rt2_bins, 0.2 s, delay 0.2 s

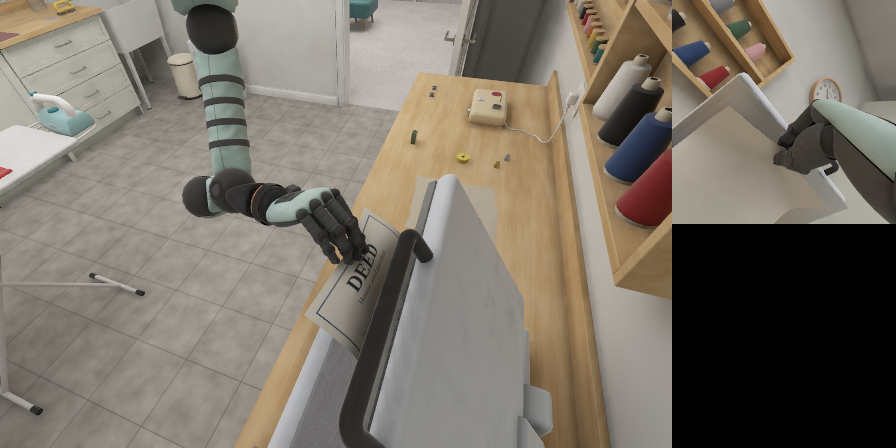R -83 654 1219, -39 78 -48, -40 32 86, 0, tips 15 39 125, 21 50 126, 5 48 126, -11 47 122, -28 48 110. Base. Camera 44 938 1592, -23 -66 -72, -93 36 -4

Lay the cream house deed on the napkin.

0 99 103 131 129 131 131 255 128 128 128 128 128 128 128 128 128 128 128 128 128 128 128 128 128 128
